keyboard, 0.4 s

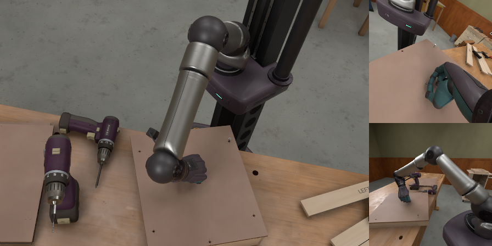R 116 1015 610, -10 98 18, 88 0 48, 0, tips 18 38 106, 20 51 108, 6 44 70, -10 40 62, -21 39 56. Camera 1071, 9 78 61, 99 -11 0

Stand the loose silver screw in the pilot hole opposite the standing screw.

> r7 s1 thumb -1 -1 0 index 0 2 0 middle 0 0 -1 ring 0 0 -1 little 0 1 0
